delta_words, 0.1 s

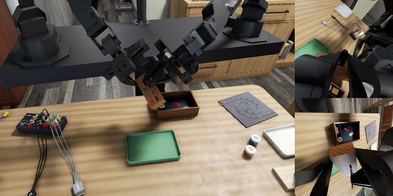R -8 343 482, 56 82 7, 79 -56 24, 43. L 7 321 445, -74 64 -21, -47 -26 84, 15. Camera 507, 1 65 76, 100 -1 0

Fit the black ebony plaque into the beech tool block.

R away 1 tipaway 0 close 10 L right 4 down 3 tipaway 0 close 10
